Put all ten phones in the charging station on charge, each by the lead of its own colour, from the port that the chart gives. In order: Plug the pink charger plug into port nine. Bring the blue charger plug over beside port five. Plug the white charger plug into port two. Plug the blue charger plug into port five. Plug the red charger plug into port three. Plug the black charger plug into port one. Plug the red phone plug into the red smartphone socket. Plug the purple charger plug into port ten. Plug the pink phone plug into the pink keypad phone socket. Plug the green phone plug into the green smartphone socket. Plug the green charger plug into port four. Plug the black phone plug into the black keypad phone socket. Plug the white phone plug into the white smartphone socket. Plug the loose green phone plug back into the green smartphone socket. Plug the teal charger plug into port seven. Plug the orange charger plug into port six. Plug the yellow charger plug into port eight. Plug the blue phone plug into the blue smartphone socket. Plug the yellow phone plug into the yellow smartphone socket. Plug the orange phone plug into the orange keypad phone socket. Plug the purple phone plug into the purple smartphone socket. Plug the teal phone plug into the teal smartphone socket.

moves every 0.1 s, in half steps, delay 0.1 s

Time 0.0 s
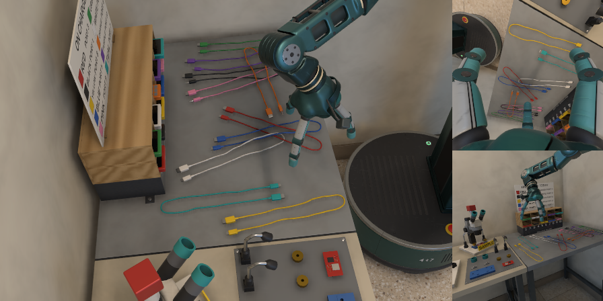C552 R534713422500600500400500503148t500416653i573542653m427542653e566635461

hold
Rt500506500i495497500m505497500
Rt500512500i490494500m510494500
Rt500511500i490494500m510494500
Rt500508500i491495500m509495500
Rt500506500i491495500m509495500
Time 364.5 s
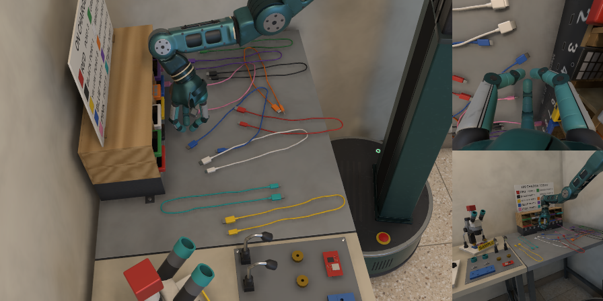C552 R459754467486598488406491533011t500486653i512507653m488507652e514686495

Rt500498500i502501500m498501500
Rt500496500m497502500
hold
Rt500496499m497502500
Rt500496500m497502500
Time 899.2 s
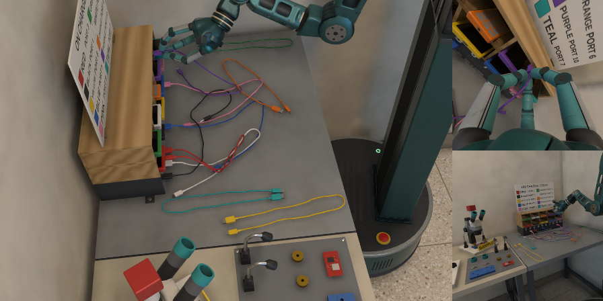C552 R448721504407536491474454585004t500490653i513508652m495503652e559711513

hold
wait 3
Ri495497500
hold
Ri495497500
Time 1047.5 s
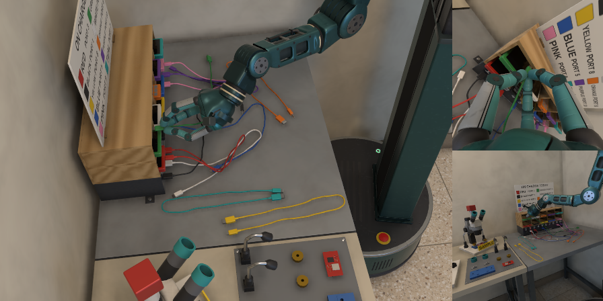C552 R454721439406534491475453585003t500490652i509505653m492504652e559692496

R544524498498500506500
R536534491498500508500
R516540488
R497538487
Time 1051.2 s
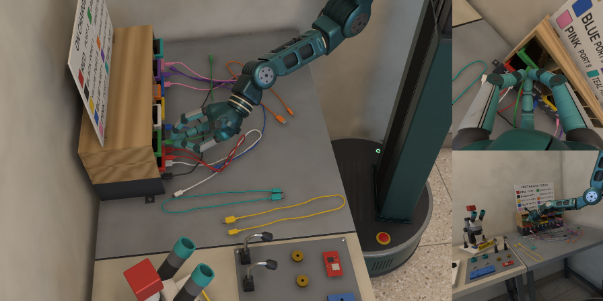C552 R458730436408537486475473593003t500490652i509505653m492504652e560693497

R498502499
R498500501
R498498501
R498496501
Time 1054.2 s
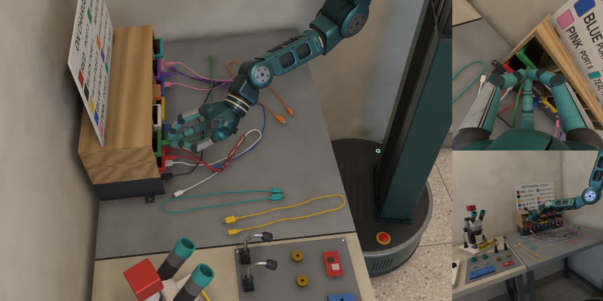C552 R457731436408538486475473593003t500490653i508505653m492505652e559692497

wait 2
R488498499
hold
R485496500t500502499m503498499
R485498500t500503498m505497498
R487500501t500505497m507496496
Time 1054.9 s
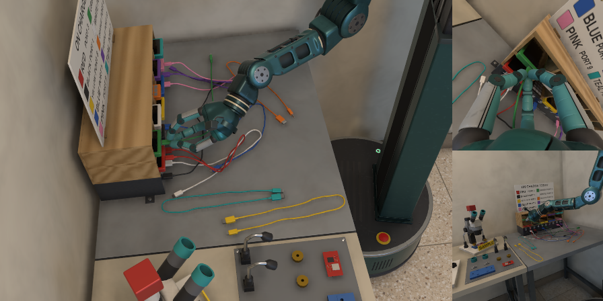C552 R456730436408538486475473593003t500489654i508505653m492505652e558692496

R487500501t500507496m509495495
Rt500509495m510494494
R486498498t500511495
hold
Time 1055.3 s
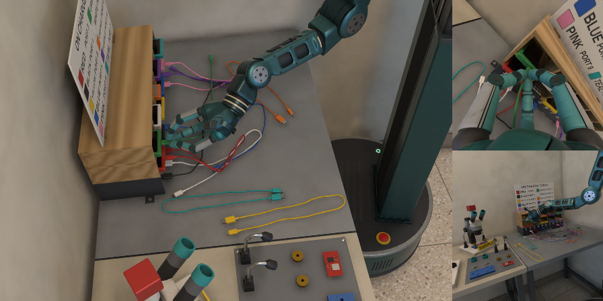C552 R456731436409538486475473593003t500490653i508505653m492504652e558692496

R484496498
hold
hold
hold
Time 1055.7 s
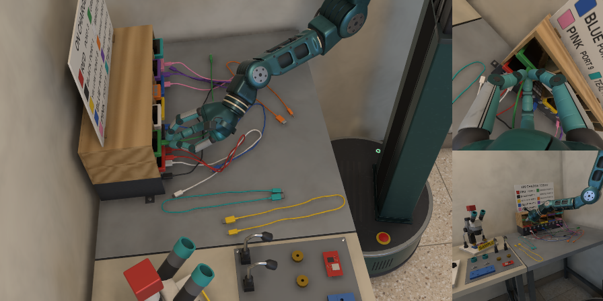C552 R456731436409538486475473593002t500490653i508505653m492505652e558692496

hold
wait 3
R488496499t500495500i504502500m495503501
R494498500t500488500i508505500m489506501
R498500499t500487500m488507501
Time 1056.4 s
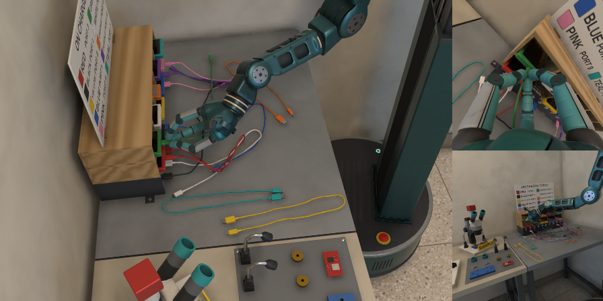C552 R455730436408537486475473593016t500482653i513508653m486508652e558692496

R504502499
R508500500t500499500m498501500
R510498501t500503500m502499500
R514500502
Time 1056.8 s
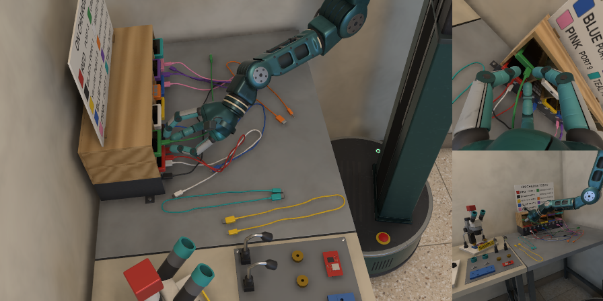C552 R457730436408537486475473593023t500479653i516510653m482510653e559692497

R522498502
R531492502
R536488504
R524490503
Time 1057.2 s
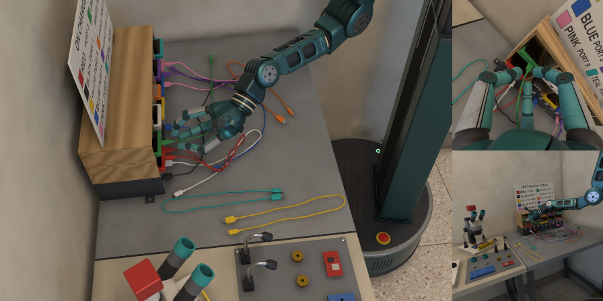C552 R462729437408537486475473593022t500480653i517510653m483510653e564694499

R510496501
hold
hold
hold
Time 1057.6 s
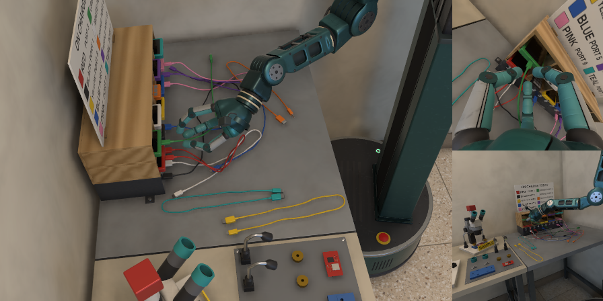C552 R463729437408537486475473593022t500480653i517510653m483510653e565694500

hold
hold
hold
hold
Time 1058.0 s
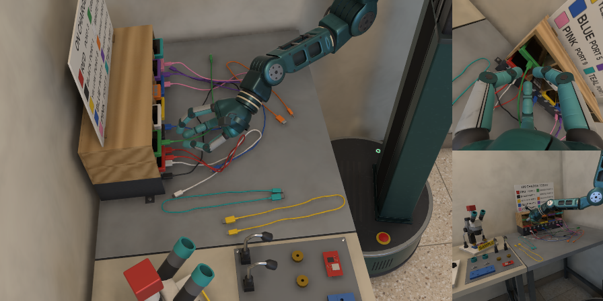C552 R464729437408537486475473593022t500480653i517510653m483510653e565694500

hold
hold
R509482519498504501500t500499500i501501500m499500500
R517468542494508498500
R519480572491514493500
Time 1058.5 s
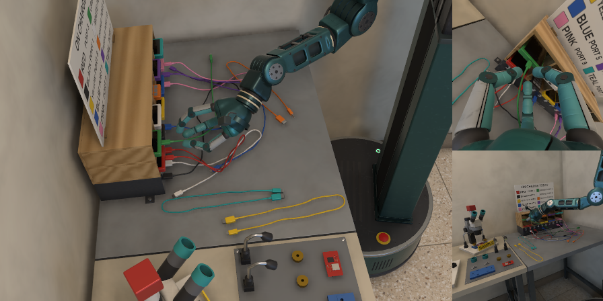C552 R465726439408537488477474594023t500480653i517510653m483510653e568695503

R513502595491518487500
R507520606490522483500
R503528607491526479500
R503530607488530476500
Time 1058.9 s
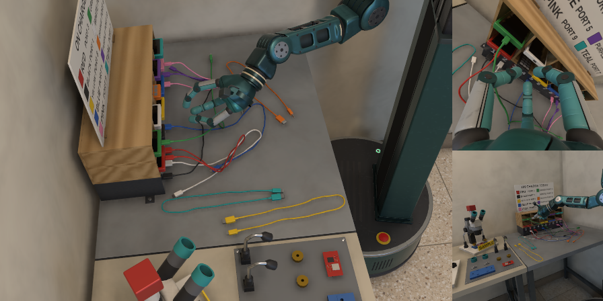C552 R467727460411546497488483598024t500479653i518510653m482510653e576696508

R503530607486530475500
R506530605484532477500
R505528607484534477500
R505530607482534474500
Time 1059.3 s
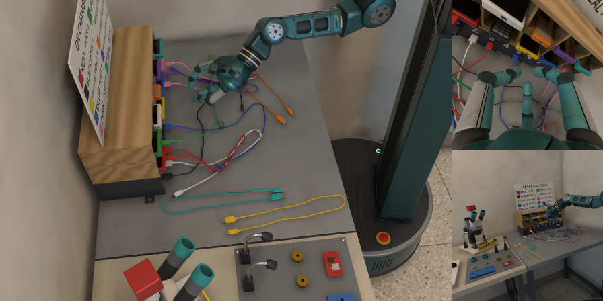C552 R469735486423563511510495599024t500479653i518510653m482510653e579696510

R501528606480534476500
R501530606480536476500
R503530609480536476500
R504530609479536478500
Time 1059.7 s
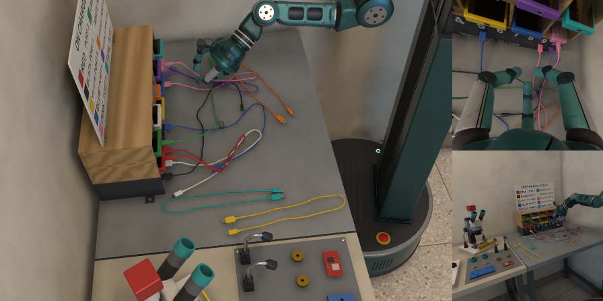C552 R470741506438577517532505595024t500479653i518510653m482510653e576696510

R503528609477536479500
R503530609477536479500
R503530607479534479500
R504532605481532480500
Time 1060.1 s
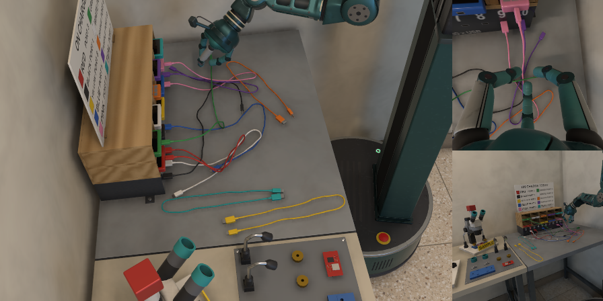C552 R471748532457589516559514579024t500479653i518510653m482510653e568695514

R503532601480530482500
R503536584483522485500
R502538561491514489500
R501524532496508493500
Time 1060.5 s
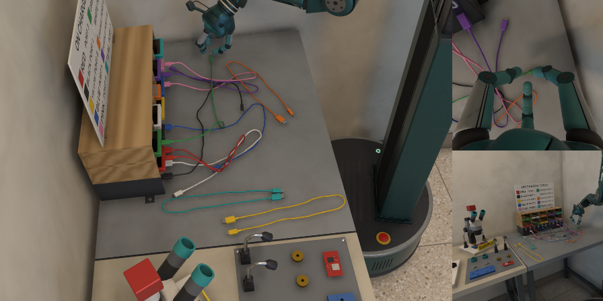C552 R472755548469594510572516568024t500479653i518510653m482510653e558692522

hold
hold
R501500498
R500504500
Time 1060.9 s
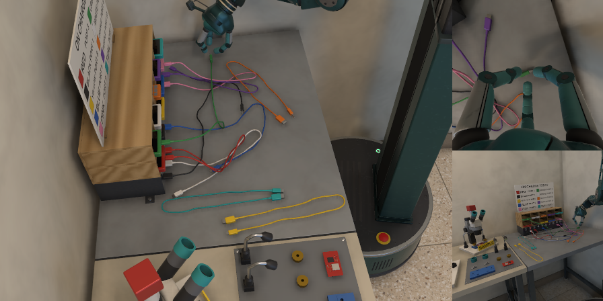C552 R472757551471595510574515566024t500479653i518510653m482510653e557692523

R498514499
R496524499501498502500
R498526499
R498520499
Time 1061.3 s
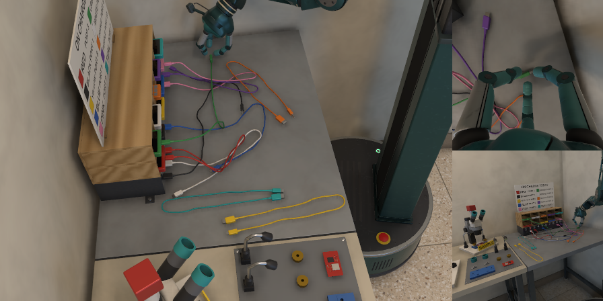C552 R472761550470595511573515566024t500479653i518510653m482510653e556692523

R494510500
R488504499
R484500498
R482500497
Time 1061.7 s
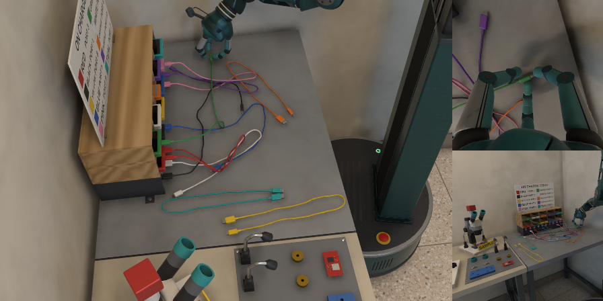C552 R470763550470595511573516566024t500479653i518510653m482510653e554691524

R482500499
R486500498
R498496499
R510492501
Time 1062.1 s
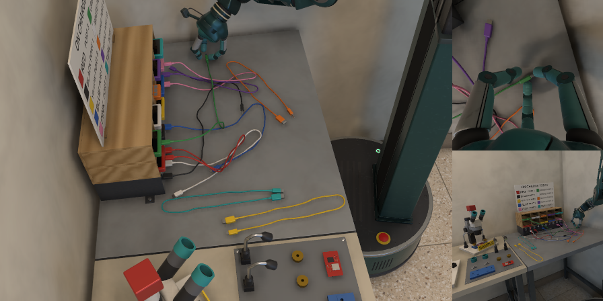C552 R467763550470595511573515566024t500479653i518510653m482510653e552690525

R516482502
R514470502
R508468500
R502472501
